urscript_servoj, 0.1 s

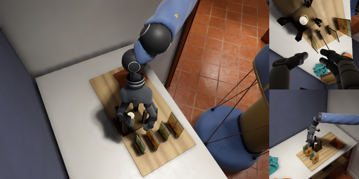R joints 118 -2 -115 74 -46 43 7, 806 316 213, -12 38 -92, -99 5 15, 36, tips 0 -30 176, 15 28 178, -15 29 178. Torso joints 599. Base. Camera 849 629 960, -3 -52 -85, -100 -4 5
servoj([2.0538, -0.0380, -2.0037, 1.2871, -0.8010, 0.7543, 0.1194])
rq_move(194)
set_thumb([0.000, -0.030, 0.176])
set_index([0.015, 0.028, 0.178])
set_middle([-0.015, 0.029, 0.178])
set_torso([0.599])
set_base([0.000, 0.000, 0.0000])

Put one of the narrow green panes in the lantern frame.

servoj([2.0343, -0.0374, -2.0033, 1.2763, -0.7351, 0.7911, 0.0016])
set_thumb([0.000, -0.031, 0.176])
set_base([0.000, 0.000, 0.0001])
